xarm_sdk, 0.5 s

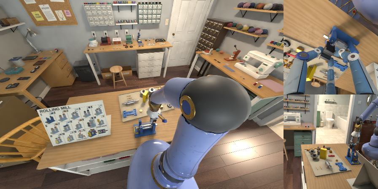R 356 -2 172, 11 -4 -99, 0 100 -4, 25, tips 0 -30 150, 13 8 146, -14 8 146. Base. Camera 19 137 784, 69 -12 -72, -17 -98 0
arm.set_servo_cartesian([356.4, -2.2, 171.8, -177.5, 6.1, -179.5])
arm.set_gripper_position(151)
arm.move_thumb(0.0, -30.3, 149.9)
arm.move_index(13.4, 8.2, 146.4)
arm.move_middle(-13.7, 8.0, 146.2)
base.move(0.0, 0.0, 0.0)

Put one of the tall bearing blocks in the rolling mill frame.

arm.set_servo_cartesian([354.5, -2.8, 167.5, -177.0, 5.7, -179.1])
arm.set_gripper_position(64)
arm.move_thumb(0.0, -21.7, 147.7)
arm.move_index(13.3, 2.7, 145.3)
arm.move_middle(-13.4, 2.2, 144.8)
base.move(0.1, 0.1, 0.0)
